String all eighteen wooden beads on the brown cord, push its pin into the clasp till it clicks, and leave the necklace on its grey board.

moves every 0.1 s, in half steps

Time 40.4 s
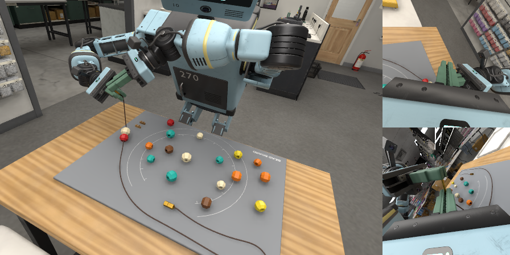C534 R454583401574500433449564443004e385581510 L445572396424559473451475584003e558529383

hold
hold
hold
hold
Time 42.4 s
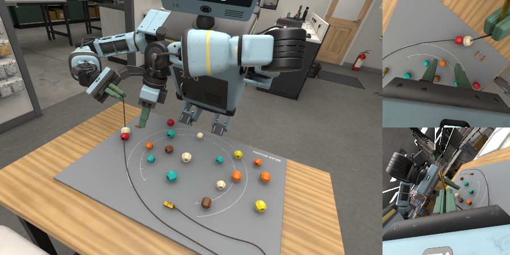C534 R454583401574500433449564443004e385581510 L472598391481598494503507600041e557531382

L523560492508532463500
L514554493504522477500
L509544495502512489500
L505524496
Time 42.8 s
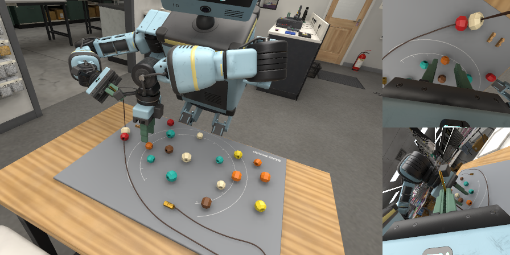C534 R454583401574500433449564443004e385581510 L475609389499600500521500598041e550538382

hold
L500500500500500500500
hold
hold
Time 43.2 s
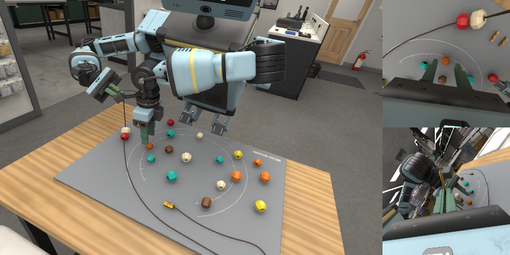C534 R454583401574500433449564443004e385581510 L475611389500600500522500598041e550539382

L499520498500504500500
L499538498500508500500
L500540500500508500500
L500530500500506500500
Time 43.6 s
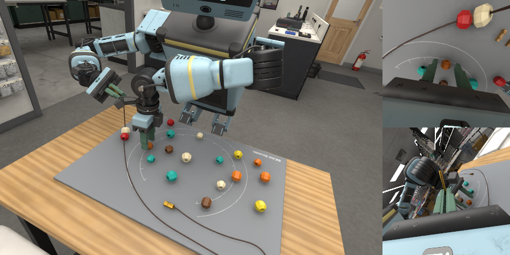C534 R454583401574500433449564443004e385581510 L475617388500600500526500597041e549543382

L500518500
L500510500500502500460
L500504500500500500460
L500502500500500500460e499492503
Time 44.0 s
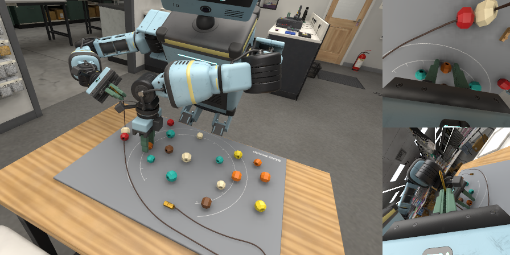C534 R454583401574500433449564443004e385581510 L475620388500600500528500596026e549545381

Le501492502
L498494501
L496472501499498503500
L494448502496492508500
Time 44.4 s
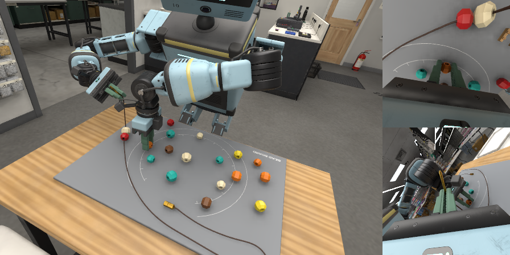C534 R454583401574500433449564443004e385581510 L475618389499600500527500596023e549542382

L489428504495480521500
L482418504493466532500e547446500
L479418506494460541500e550444503
L475420507494460543500
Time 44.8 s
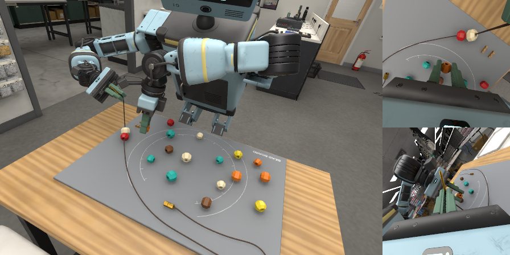C534 R454583401574500433449564443004e385581510 L471601390478597493504508600023e558532382

L473422508499460543500
R500500500 L471422508502460546500
L469422509505462547500e533466509
L465420509507464549500
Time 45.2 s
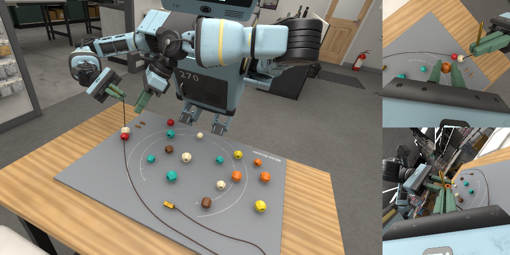C534 R454583401574500433449564443004e385581510 L465583392450585483472503596023e566524383

L459424509509466548500
L451428507512468549500
L436438504512474545500e480500503
L424454502511480536500e458510503
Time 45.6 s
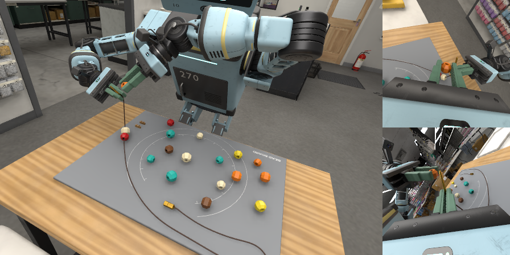C534 R454583401574500433449564443004e385581510 L454568394428565475453482587023e566522384

L431484498508490521500e452516503
L449510493
L473514495
L490508497
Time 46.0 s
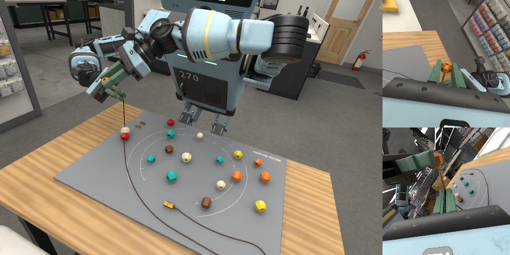C534 R454583401574500433449564443004e385581509 L443567393424560474452475584023e558525385

hold
hold
hold
hold
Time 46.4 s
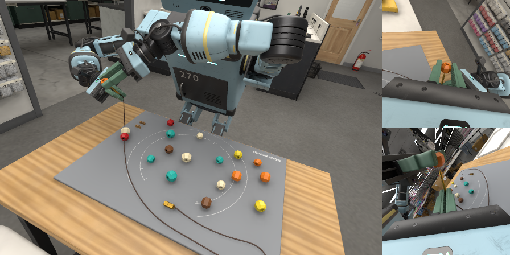C534 R454583401574500433449564443004e385581510 L443567393424559474452475584023e557525385

hold
L501502502
L502506506
L505510509
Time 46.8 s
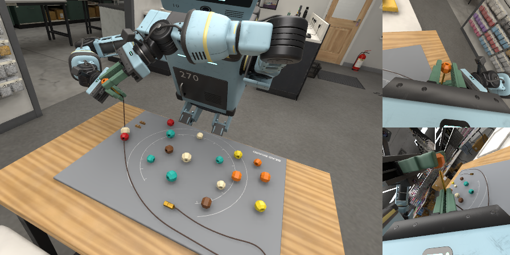C534 R454583401574500433449564443004e385581510 L443568393424559474452475584023e557525385

L508516510
L510520511
L511522513
L510516511
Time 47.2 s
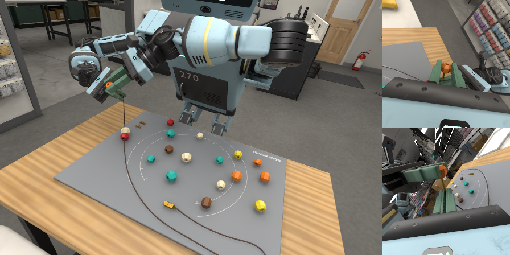C534 R454583401574500433449564443004e385581510 L445572396424559474452475584023e558527384

L507510508500498500513
hold
L501502502500500500500
hold
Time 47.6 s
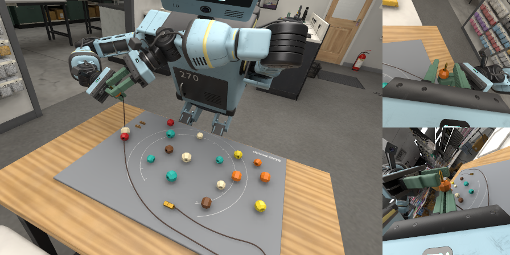C534 R454583401574500433449564443004e385581510 L446573397424559473451475583036e558528383

hold
L499500498500500500464
hold
L500500500
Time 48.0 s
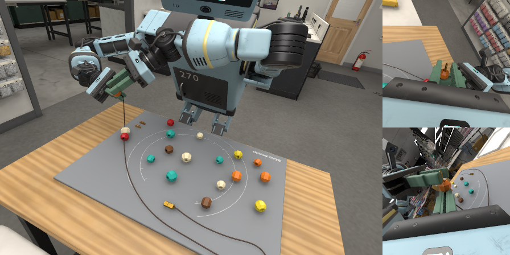C534 R454583401574500433449564443004e385581510 L446573397424559473451475584015e558528383

hold
hold
hold
R500500500500500500540
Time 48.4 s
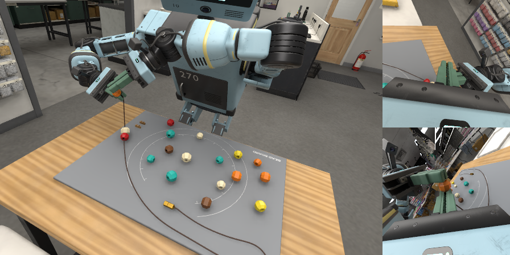C534 R454583401574500433449564443004e385581510 L446573397424559473451475584003e558528383

R500500500500500500540
R500500500500500500540
R500500500500500500540
R500500500500500500529
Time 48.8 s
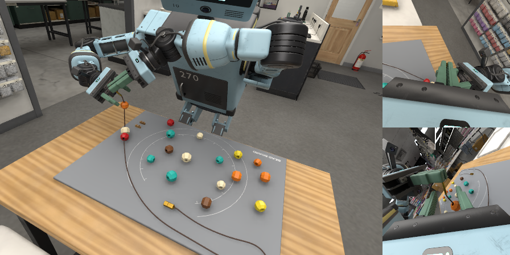C534 R454583401574500433449564443054e385581510 L446573397424559473451475584003e558528383

hold
hold
hold
hold
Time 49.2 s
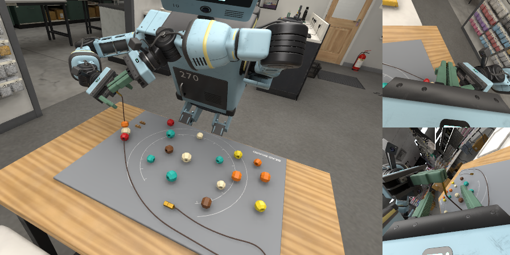C534 R454583401574500433449564443068e385581510 L446573397424559473451475584003e558528383

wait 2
R500500500500500500460
R500500500500500500460
R500500500500500500460
R500500500500500500460
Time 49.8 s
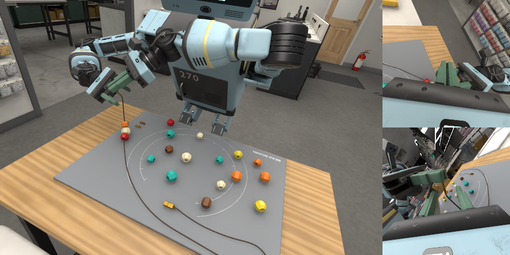C534 R454583401574500433449564443040e385581510 L446573397424559473451475584003e558528383

R500500500500500500460
hold
hold
hold
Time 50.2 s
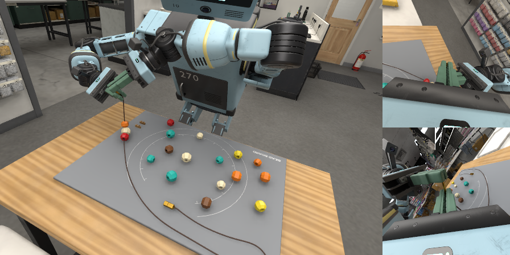C534 R454583401574500433449564443004e385581510 L446573397424559473451475584003e558528383

L500500500500500500514
hold
hold
hold
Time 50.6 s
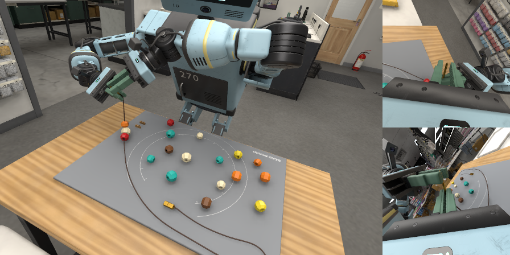C534 R454583401574500433449564443004e385581510 L446573397424559473451475584017e558528383

L505496502500500500524
L520484508e518484502
L540478517499504496500e532470505
L559492532491512482500
